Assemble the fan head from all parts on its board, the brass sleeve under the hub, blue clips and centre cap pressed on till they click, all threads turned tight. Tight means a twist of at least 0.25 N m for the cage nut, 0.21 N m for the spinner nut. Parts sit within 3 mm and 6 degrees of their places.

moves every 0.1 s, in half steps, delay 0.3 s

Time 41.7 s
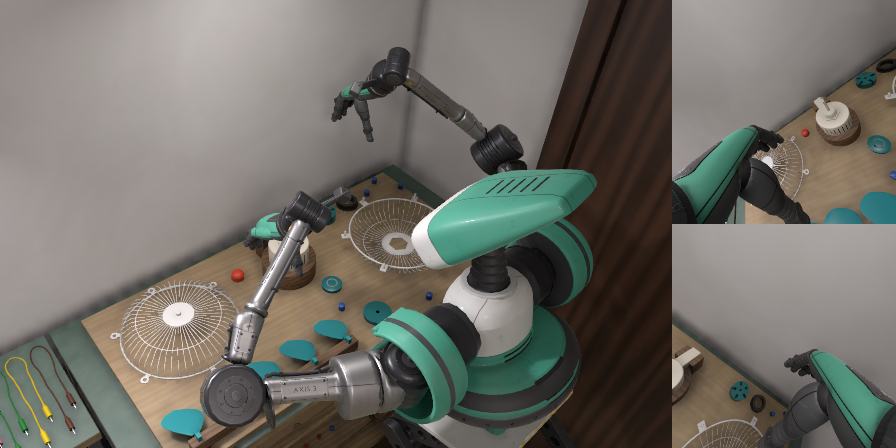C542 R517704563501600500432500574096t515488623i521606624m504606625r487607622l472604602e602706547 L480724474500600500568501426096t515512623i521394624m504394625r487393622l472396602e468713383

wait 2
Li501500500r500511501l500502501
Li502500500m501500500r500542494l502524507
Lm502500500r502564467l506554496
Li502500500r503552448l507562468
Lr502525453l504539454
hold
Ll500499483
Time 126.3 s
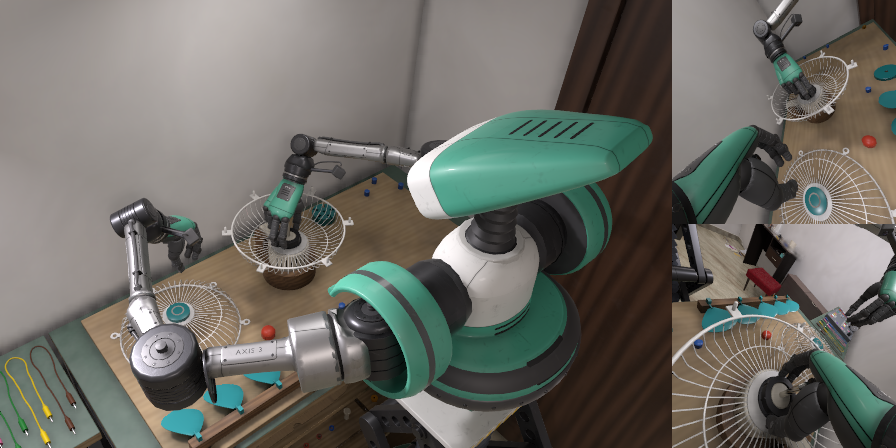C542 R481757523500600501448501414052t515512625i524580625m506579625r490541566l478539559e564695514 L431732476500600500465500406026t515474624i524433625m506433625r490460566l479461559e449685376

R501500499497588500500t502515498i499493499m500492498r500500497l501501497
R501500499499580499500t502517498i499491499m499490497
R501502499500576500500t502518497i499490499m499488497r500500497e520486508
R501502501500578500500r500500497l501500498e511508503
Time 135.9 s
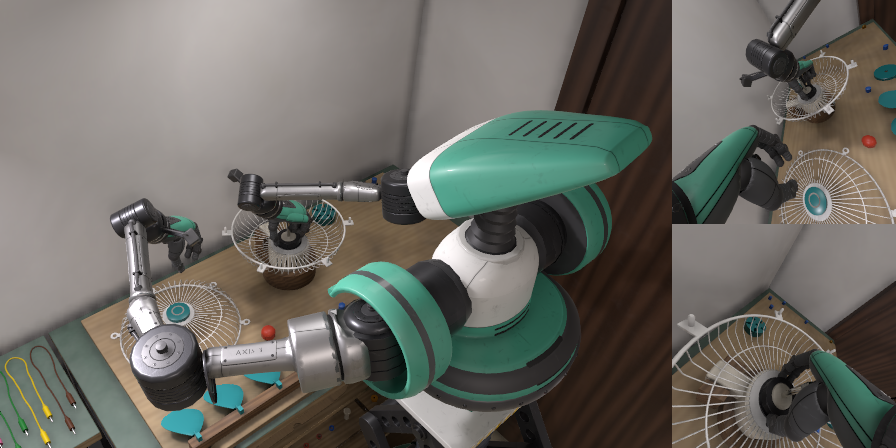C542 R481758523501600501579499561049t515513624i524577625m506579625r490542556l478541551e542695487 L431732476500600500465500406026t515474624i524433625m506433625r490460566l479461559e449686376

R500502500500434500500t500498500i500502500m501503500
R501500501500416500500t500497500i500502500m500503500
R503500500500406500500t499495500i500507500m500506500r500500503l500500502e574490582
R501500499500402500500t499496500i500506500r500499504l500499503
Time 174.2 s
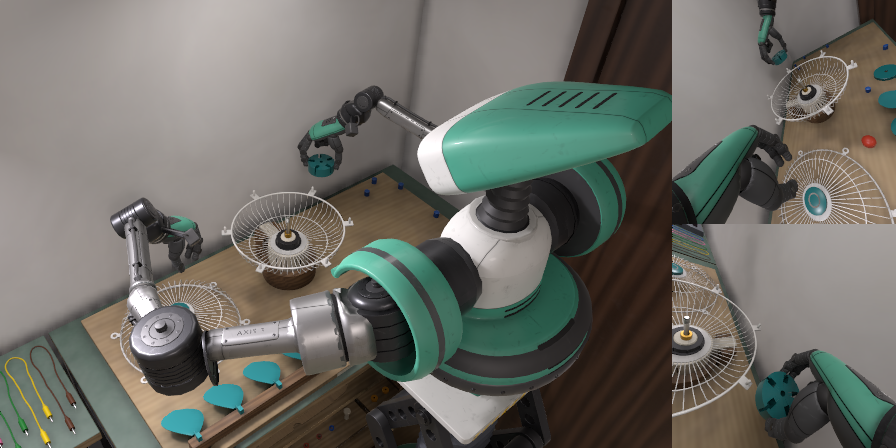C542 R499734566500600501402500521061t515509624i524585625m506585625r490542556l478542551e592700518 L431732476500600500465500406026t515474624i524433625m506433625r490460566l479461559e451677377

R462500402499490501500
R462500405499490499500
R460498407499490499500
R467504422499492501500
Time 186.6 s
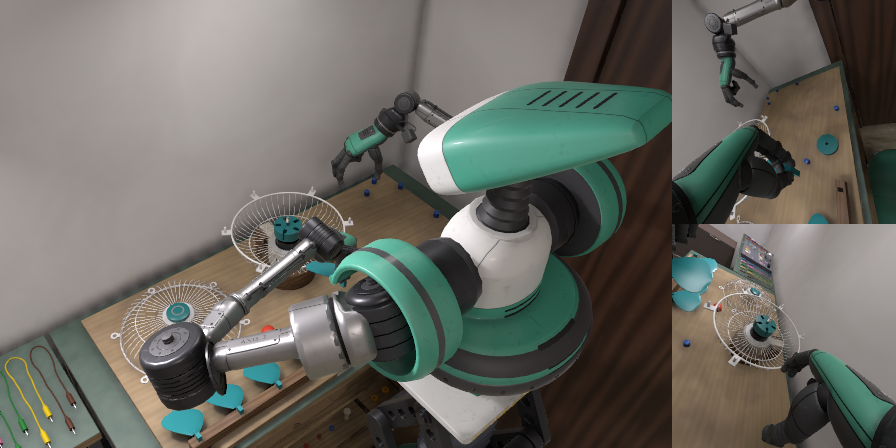C542 R523734552500600500402500483078t515500624i523593625m506593625r490540565l478539559e616703518 L512730470500600502471502404000t514460624i524445627m506448624r490457556l478458551e453686377

L445492578503474500500
L441516582503470500500t504486495i497513495e504508547
L441526582504466501500t504485495i497514495m500502499e507510549
L446530576504464501500t505483494i497515494m500503499
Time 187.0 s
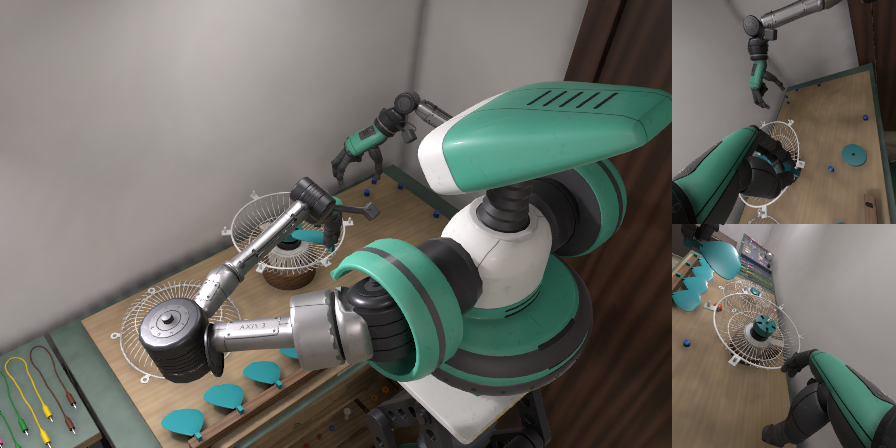C542 R523734552500600500402500483078t515500624i523593625m506593625r490540565l478539559e616703518 L504718482500600503485503401000t514460624i524445626m506448624r490457556l478458551e451682385

L449530571503464503500i496515494
L453528566504464504500
L458528562506464503500
L460526557506464503500
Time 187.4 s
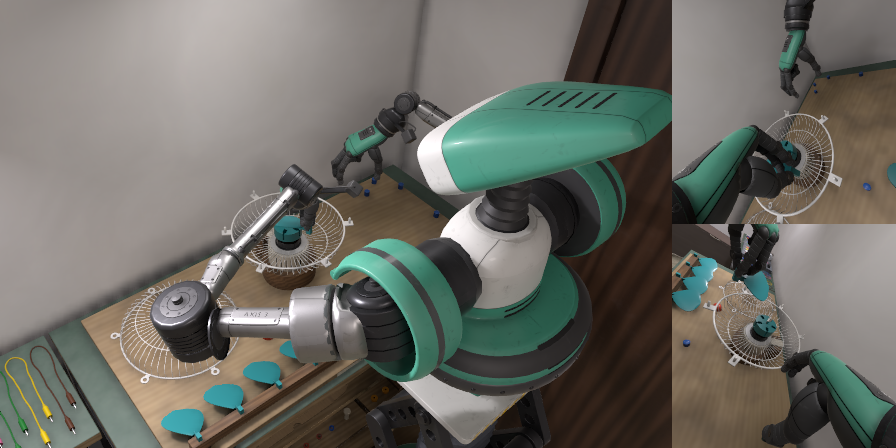C542 R523734553500600500402500483078t515500624i523593625m506593625r490540565l478539559e616703518 L492722499500600504509504401000t514460624i526446626m506448624r490457556l478458551e453684396

L460524554504464504500
L462522552503466503500e521510547
L466522548503468503500e521506547
L473522538503474503500e518506535
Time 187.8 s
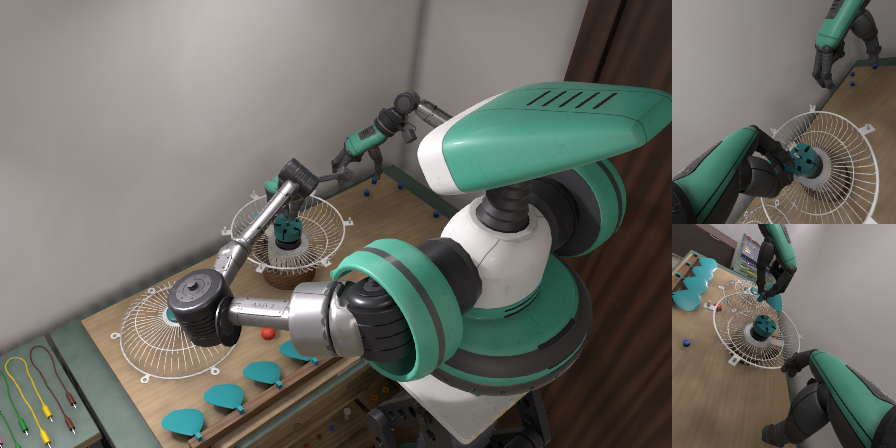C542 R523734553500600500402500483078t515500624i523593625m506593625r490540565l478539559e616703518 L483728512497600506535507407000t514460624i524445627m506449624r490457556l478458551e456688406

L483520525503482503500
L492512511503490503500t505487495i497514494m500500499
Lt505489496i497512495m500499500
L499500499i497514494
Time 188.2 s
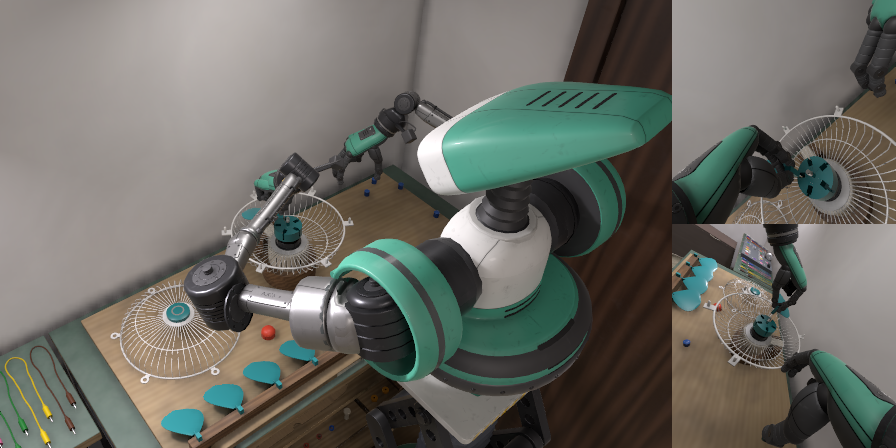C542 R523734553500600500402500483078t515500624i523593625m506593625r490540565l478539559e616703518 L476732521495600507554508416000t514460624i524445627m506449624r490457556l478458551e461690415

hold
hold
L501502499506500503500
L503504497510498507500
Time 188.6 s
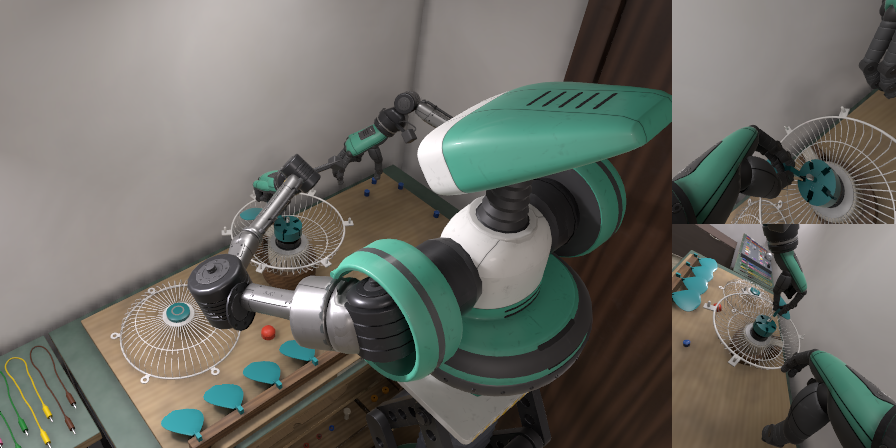C542 R523734552500600500402500483078t515500624i523593625m506593625r490540565l478539559e616703518 L475733522494600507556510418000t514460624i525445626m506448624r490457556l478458551e462690417

L504506493516498513500
L506508492520496517500
L507510490523496517500
L506512489524496518500
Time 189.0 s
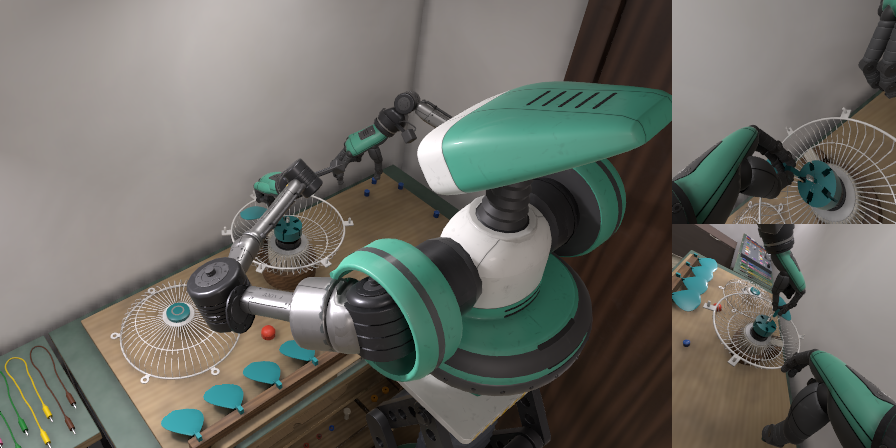C542 R523734553500600500402500483078t515500624i523593625m506593625r490540565l478539559e616703518 L475734522490599512556516419000t514460624i525446626m506448624r490457556l478458551e462691416

L506510492525496520500
L506510492525494520500t506488496e504520484
L506512492524496518500e506518489
L506510492521496516500t506489496i496513495
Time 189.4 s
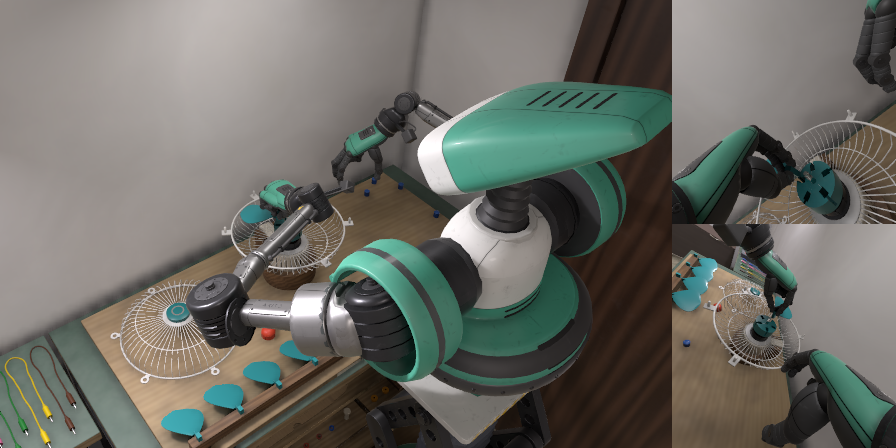C542 R523734553500600500402500483078t515500624i523593625m506593625r490540565l478539559e616703518 L476736521477593528555537425000t514460624i525446626m506448624r490457556l478458551e462696411

L504512493517496511500
L503512497511498508500
L501514499506500506500
L500510500
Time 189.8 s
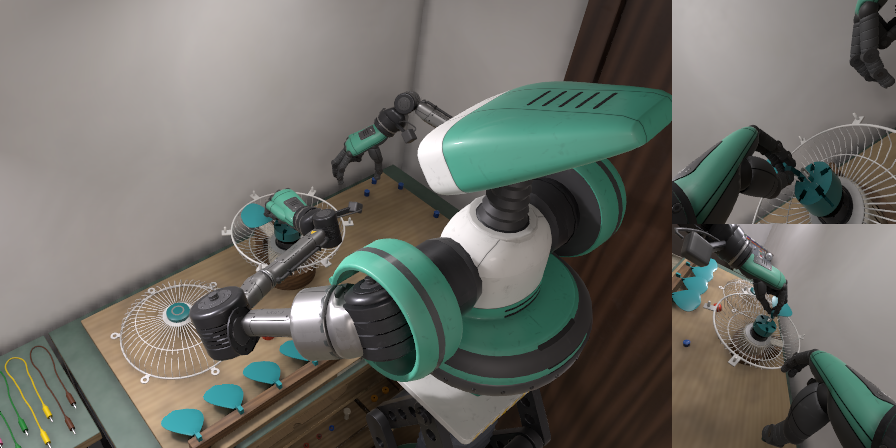C542 R523734553500600500402500483078t515500624i523593625m506593625r490540565l478539559e616703518 L477737519465583542552555435000t515460624i526446626m506448624r490457556l478458551e463700408

L500508497
L503504494
L504502496499500499500
L503500497497500497500
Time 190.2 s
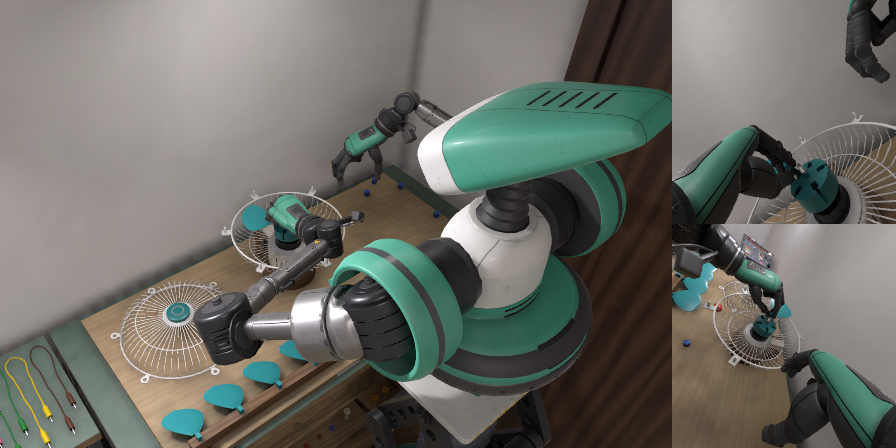C542 R523734553500600500402500483078t515500624i523593625m506593625r490540565l478539559e616703518 L477740519462580545550559437000t515460624i526446626m506448624r490457556l478458551e464703408

L499500501490498490500
L496498504482498484500
L494498508476498482500
L493498510475498480500e496476521
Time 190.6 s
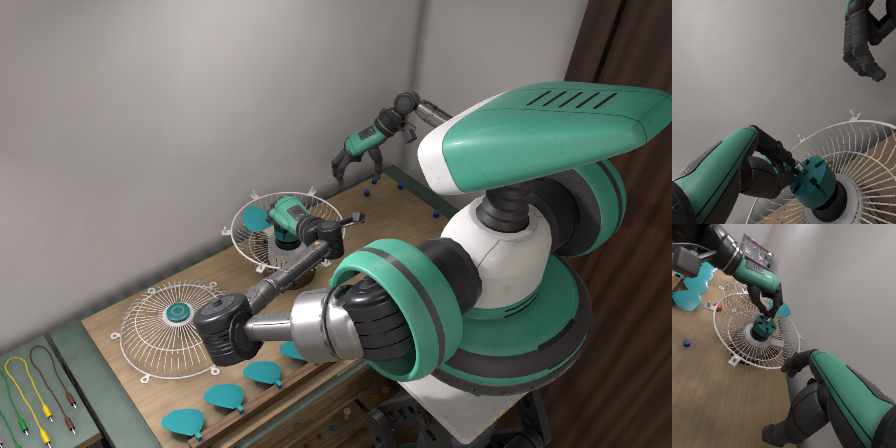C542 R523734552500600500402500483078t515500624i523593625m506593625r490540565l478539559e616703518 L477740519463582544551557436000t515460624i526446626m506448624r490457556l478458551e464703407

L492498511473500479500
L492500511473500479500
L493502510475502480500
L493502510477502483500
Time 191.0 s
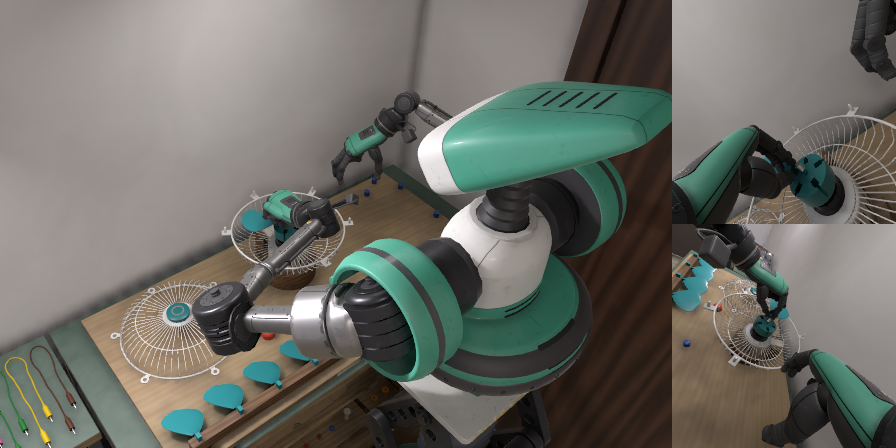C542 R523734552500600500402500483078t515500624i523593625m506593625r490540565l478539559e616703518 L476741520475592528559538429000t515460624i526446626m506448624r490457556l478458551e464700411

L496504507486502489500
L497506503492502494500
L499504501
hold
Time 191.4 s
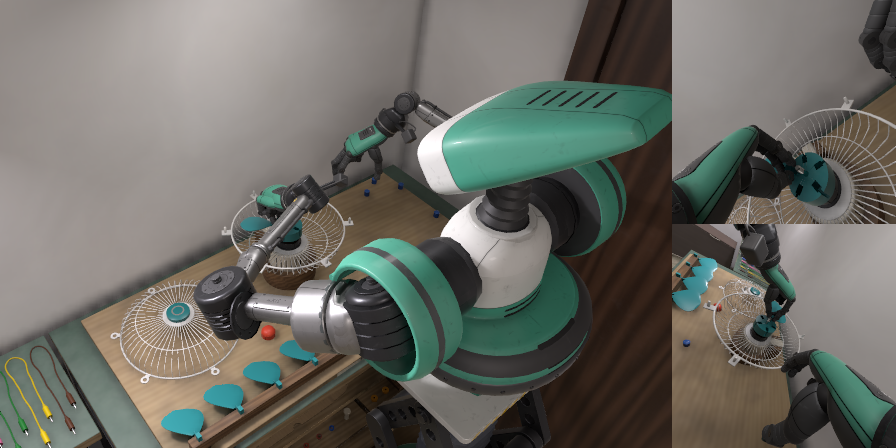C542 R523734553500600500402500483078t515500624i523593625m506593625r490540565l478539559e616703518 L475742521488599512562516423000t515460624i526446626m506448624r490457556l478458551e464696416

hold
L500498500500506500500
L500500503500516500500
L500500506501526499500
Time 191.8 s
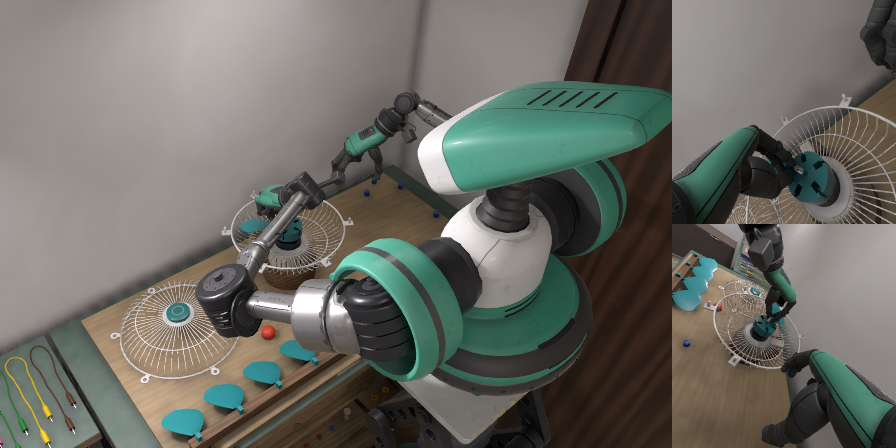C542 R523734553500600500402500483078t515500624i523593625m506593625r490540565l478539559e616703518 L475742522490599509562514422000t515460624i526446626m506448624r490457556l478458551e464696417

L499500507501534499500
L499500507500536500500
L499500507500538500500e486484489
L500502508501538499500
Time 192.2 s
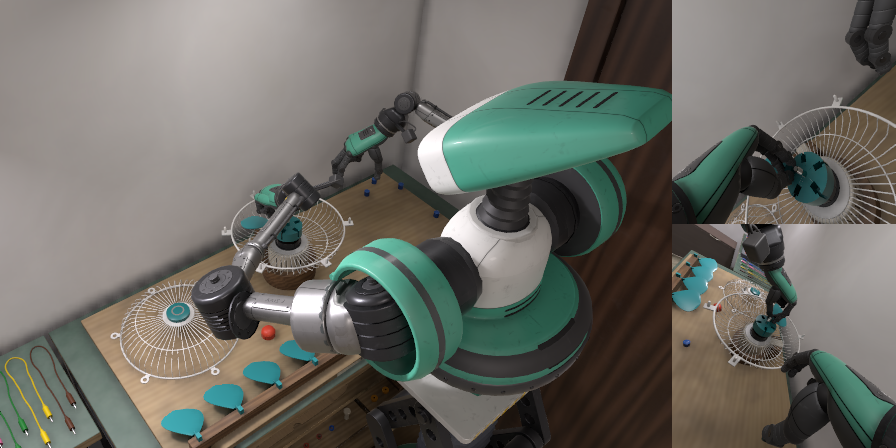C542 R523734553500600500402500483078t515500624i523593625m506593625r490540565l478539559e616703518 L475743523492599511550513415000t515460624i526446626m506448624r490457556l478458551e463695415

L501502507501538499500t506488496m500501499
L501500507500538500500i495514494
L501502507500538500500t506489497i495513495m500501500
L503500508501538499500
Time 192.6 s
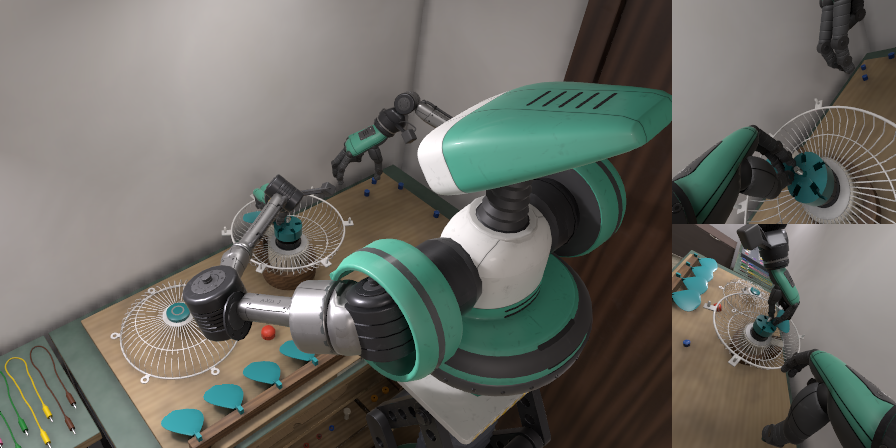C542 R523734552500600500402500483078t515500624i523593625m506593625r490540565l478539559e616703518 L475743525495599513524514404000t515460624i526446626m506448624r490457556l478458551e461692412

L503502506501538499500t506488496
L503502506500538500500t506486495i496515494m500501499
L504502507500538500500t506485494i496516493m500502499
L506502508500538500500t506484494i496517493
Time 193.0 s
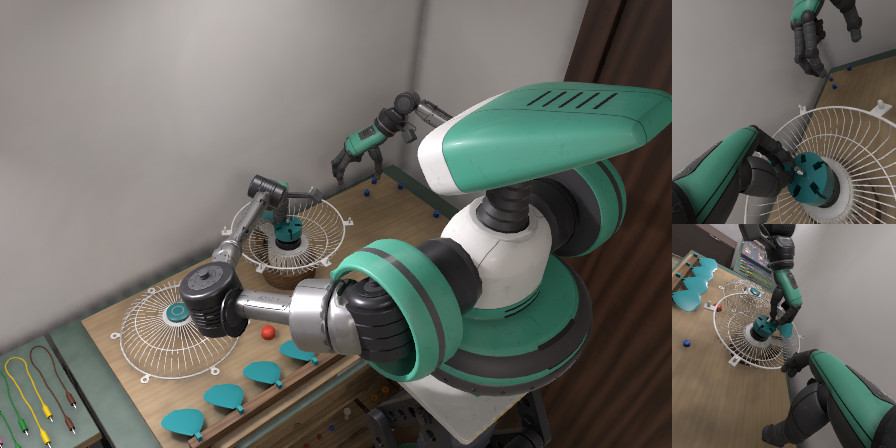C542 R523734552500600500402500483078t515500624i523593625m506593625r490540565l478539559e616703518 L476743526499599514496514401000t515460624i524445627m506448625r490457556l478458551e459690412

L504502507501536501500
L504502507501536501500i496516493
L503502506500534500500
L504500504500528500500
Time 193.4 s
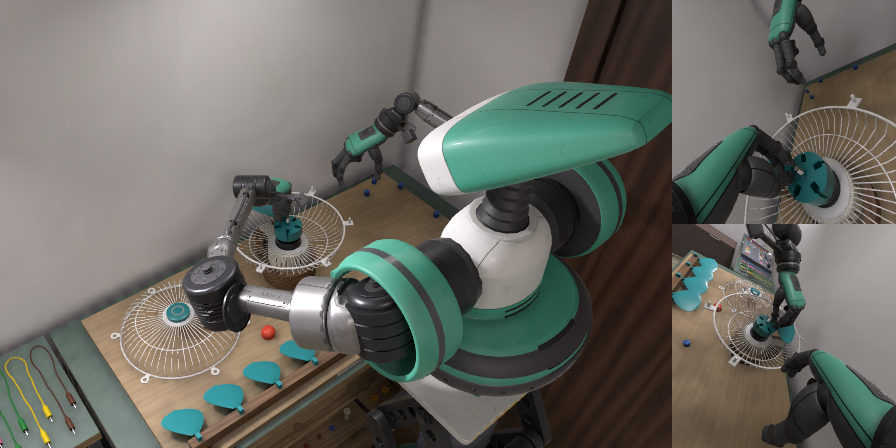C542 R523734552500600500402500483078t515500624i523593625m506593625r490540565l478539559e616703518 L477743527503599513469514406000t515460624i525445626m506448624r490457556l478458551e460689415

L503500503500520500500
L501502501500510500500t507487495i495514494m500501499
Lt506488496i495513495
hold
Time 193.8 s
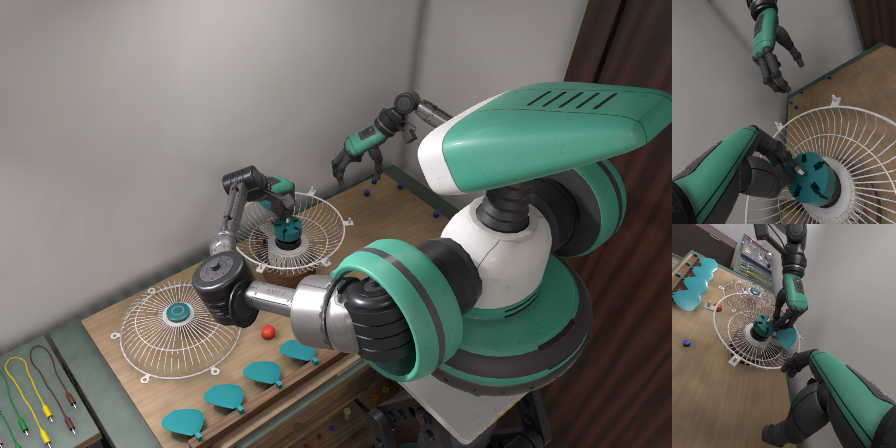C542 R523734552500600500402500483078t515500624i523593625m506593625r490540565l478539559e616703518 L478743528505599513449514415000t515460624i526446626m506448624r490457556l478458551e463691419

Lt506487496i496515494
Lt506485494i496516493m500502499
Lt503493498i497508497m500501500
L500500500t500501500i499499500m500501500
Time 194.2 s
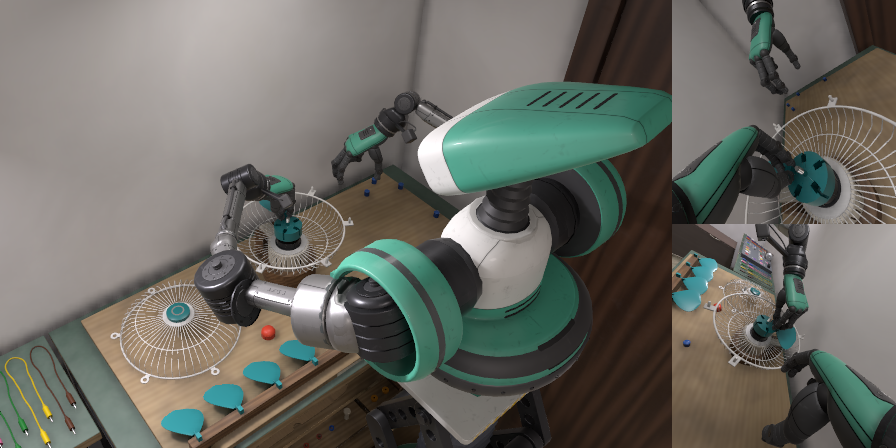C542 R523734552500600500402500483078t515500624i523593625m506593625r490540565l478539559e616703518 L478743528506599513447514417000t515460624i524445627m506448624r490457556l478458551e464691420

Lt500501500i499499500m500499500
Lt500502500i500498500m500498500
Lt500502500i499498500m500497500
Lt500503500i499498500m500496500
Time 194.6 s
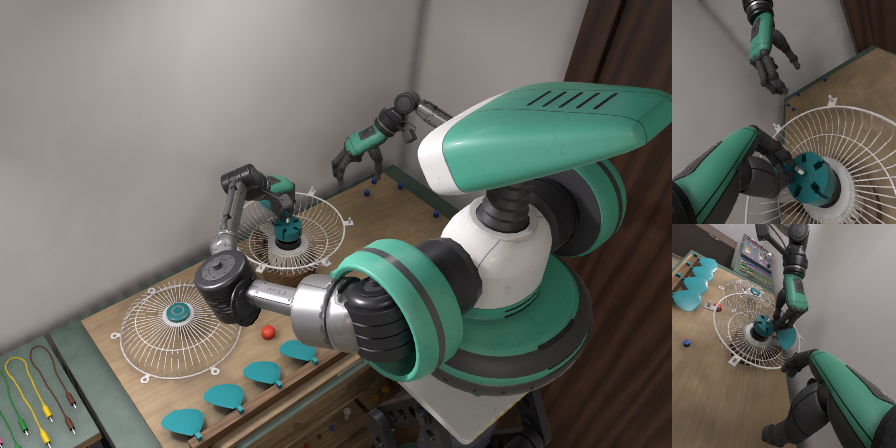C542 R523734552500600500402500483078t515500624i523593625m506593625r490540565l478539559e616703518 L478743528506599513447514417000t514460624i525444627m506448625r490457556l478458551e464691420

Lt501510500i500491499m500490500r500501504l500501503
Lt501513500i499493499
Lt501513500m500493501r500502507l501502506
Lt501511501i500499500l500501503
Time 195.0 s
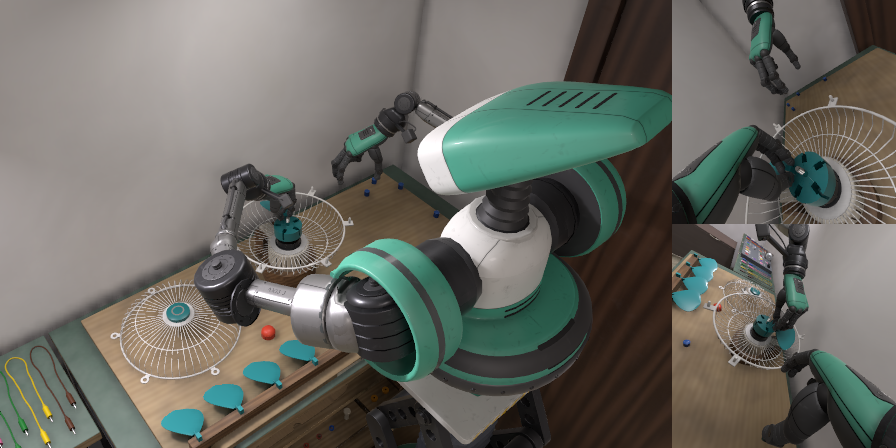C542 R523734553500600500402500483078t515500624i523593625m506593625r490540565l478539559e616703518 L478743528506599513447514417004t514462624i524441627m506444624r490457556l478458551e464691420

Li500501500r500499503
L500500500r500500502l500500502
Lr500500502
hold
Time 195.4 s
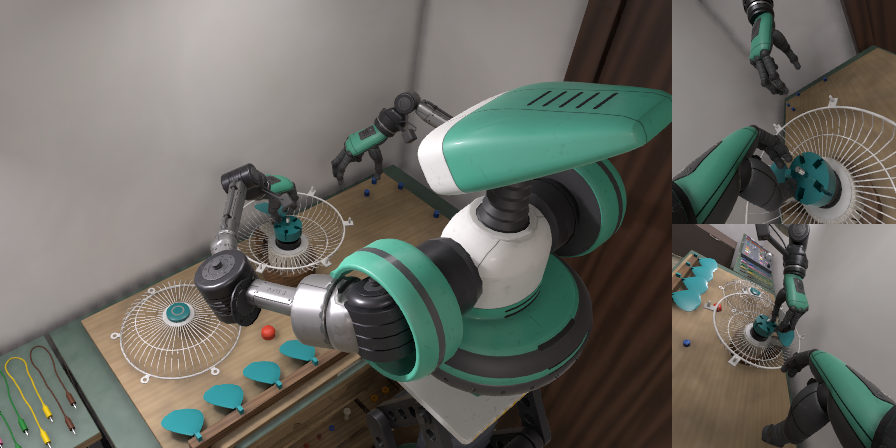C542 R523734553500600500402500483078t515500624i523593625m506593625r490540565l478539559e616703518 L478743528506599513447514417022t515473624i524435626m506436625r490459563l478460556e464691420

L499500499t500502501l501500502
Lr500501501
L499490499t500500501
L500476497e492484497
L506466480t500496500
L516466448499498501500
